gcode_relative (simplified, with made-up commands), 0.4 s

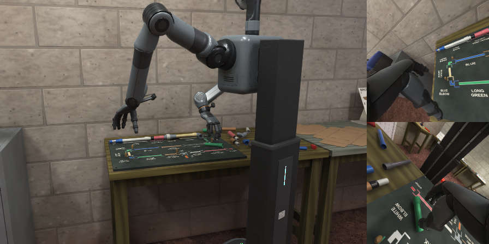R 314 -33 77, -1 0 -100, -99 13 1, 50, tips 17 13 123, 27 80 125, 6 80 125, -13 40 66. L 385 452 180, 0 1 -100, -99 -13 0, 96, tips 17 13 122, 29 -106 123, 6 -107 125, -18 -107 121. Base. Camera -881 1126 543, 76 -60 -23, -62 -78 0

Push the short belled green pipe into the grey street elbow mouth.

T1 G91 G1 X0.5 Y0.4 Z0.2 A0.2 B0.1 C16.6 S50.4
